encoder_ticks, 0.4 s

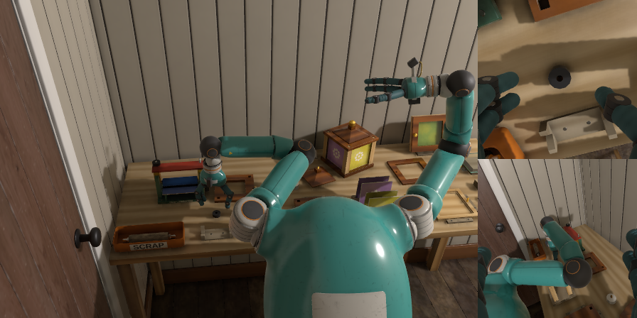R joints 117 66 12 114 118 -85 125, 311 -123 1294, 22 96 -19, 96 -25 -16, 126, tips 0 -75 146, 12 74 147, -12 74 147. L joints 138 -10 91 137 -106 -98 -28, 347 347 864, 1 0 -100, -31 -95 0, 74, tips 0 46 146, 12 -45 147, -12 -45 147. Torso joints 300. Base. Camera -822 247 1878, 81 1 -58, -1 -100 -3
3382,2802,2185,3340,3389,1085,3471,126,0,-75,146,12,74,147,-12,74,147,3614,1938,3080,3610,836,928,1727,74,0,46,146,12,-45,147,-12,-45,147,300,0,0,2048

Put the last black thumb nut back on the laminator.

3383,2802,2185,3340,3389,1085,3471,126,0,-75,146,12,74,147,-12,74,147,3572,1914,3118,3640,903,939,1721,40,0,27,146,12,-27,147,-12,-27,147,300,0,0,2048
